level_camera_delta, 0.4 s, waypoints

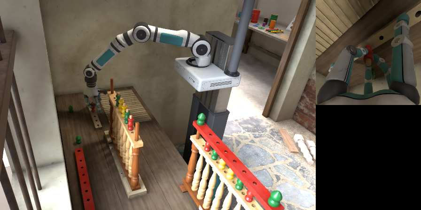R -370 932 1461, 0 100 0, -92 0 -39, 15, tips 0 -15 146, 95 -31 143, 10 13 146, -9 13 146, -99 -32 141. Base. Camera 1004, 4 52 85, 100 -7 0

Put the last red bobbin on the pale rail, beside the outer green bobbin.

R505436495500501500485t500515491i504499496m490489492r509488492l504501502
